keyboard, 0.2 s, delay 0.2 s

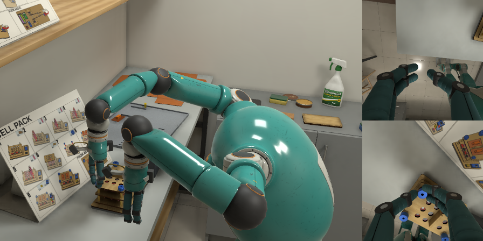R -216 758 1192, -1 100 -1, -37 0 93, 12, tips 0 -18 145, 12 7 145, -12 14 146. L -77 687 934, 0 100 0, 14 0 99, 17, tips 0 18 145, 12 -17 146, -12 -17 147. Base. Camera 858, 2 41 91, 100 -6 0

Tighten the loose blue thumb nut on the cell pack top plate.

R> q7 z7
